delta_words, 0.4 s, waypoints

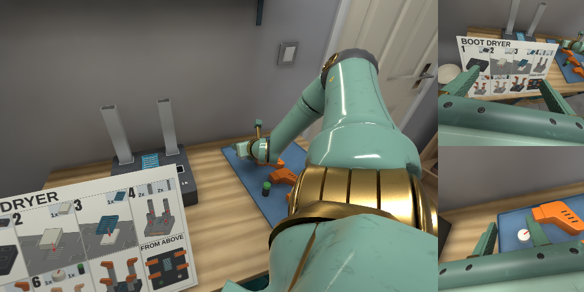R 88 474 659, -30 48 83, 94 0 34, 52. L -299 196 52, -2 57 82, 100 -3 4, 110. Base. Head -58 36. Camera 561, 0 59 81, 100 0 0

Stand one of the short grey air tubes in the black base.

R right 131 up 43 near 30 tipaway 2 tipleft 1 L right 0 tipaway 0 B500500500
